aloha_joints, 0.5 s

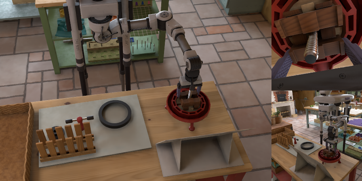R joints -94 97 93 89 83 87 5, 607 428 139, 0 0 -100, 1 -100 0, 100. Torso joints 675. Base. Camera 1698 -50 1439, -66 11 -74, 16 99 0
[-1.636, 1.691, 1.626, 1.548, 1.448, 1.514, 0.089, 0.91, 0.675, 0.000, 0.000, 0.000]

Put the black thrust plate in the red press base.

[-1.635, 1.732, 1.590, 1.539, 1.408, 1.554, 0.093, 1.00, 0.675, 0.000, 0.000, 0.000]
